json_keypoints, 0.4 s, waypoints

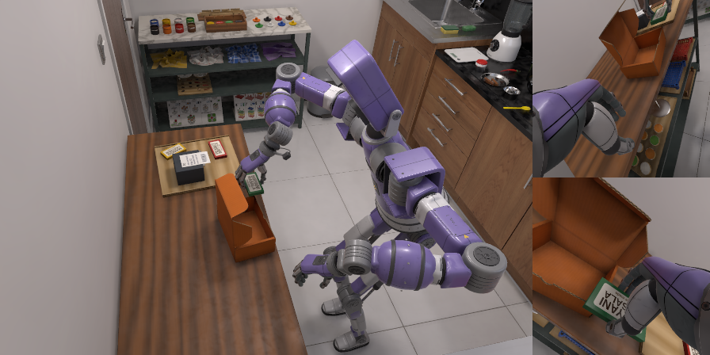R 462 -136 964, 0 0 -100, 99 11 0, 53, tips 15 11 124, 21 79 125, 4 79 125, -12 79 121. L 368 330 994, 0 0 -100, -77 64 0, 40, tips 15 -19 124, 21 -74 126, 4 -75 126, -13 -75 122. Base. Camera 668 978 2030, -17 -72 -67, -98 20 2
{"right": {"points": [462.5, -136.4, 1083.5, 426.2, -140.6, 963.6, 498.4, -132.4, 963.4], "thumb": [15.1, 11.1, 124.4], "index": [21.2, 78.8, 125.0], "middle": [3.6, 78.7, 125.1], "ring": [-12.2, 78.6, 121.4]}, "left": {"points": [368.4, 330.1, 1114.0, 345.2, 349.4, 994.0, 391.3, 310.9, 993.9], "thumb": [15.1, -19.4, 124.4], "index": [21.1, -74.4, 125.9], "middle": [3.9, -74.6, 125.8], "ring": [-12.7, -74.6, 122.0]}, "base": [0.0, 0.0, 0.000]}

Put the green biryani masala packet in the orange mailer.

{"right": {"points": [474.6, -35.3, 1070.0, 445.8, -39.7, 950.1, 502.8, -31.2, 949.9], "thumb": [13.8, 25.3, 122.6], "index": [21.1, 71.9, 124.2], "middle": [3.7, 73.7, 124.0], "ring": [-12.0, 77.4, 121.5]}, "left": {"points": [368.4, 330.4, 1113.0, 345.1, 349.7, 993.1, 391.2, 311.2, 993.0], "thumb": [15.2, -19.5, 124.4], "index": [21.2, -74.2, 125.9], "middle": [3.9, -75.0, 125.8]}, "base": [0.1, 0.1, 0.000]}
